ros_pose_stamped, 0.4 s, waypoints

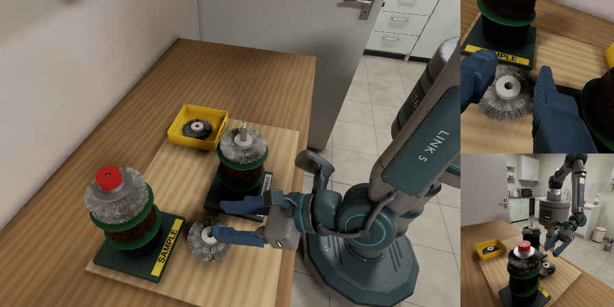R 635 354 979, 85 -21 -47, -23 -97 3, 43. Camera 604 626 1443, 7 -67 -74, -99 -11 1
pose: {position: {x: 0.6346, y: 0.3542, z: 0.9788}, orientation: {x: 0.853, y: -0.092, z: 0.509, w: 0.071}}
gripper: {position: 0.0434}

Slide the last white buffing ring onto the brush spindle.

pose: {position: {x: 0.6674, y: 0.3600, z: 0.9202}, orientation: {x: 0.853, y: -0.094, z: 0.508, w: 0.068}}
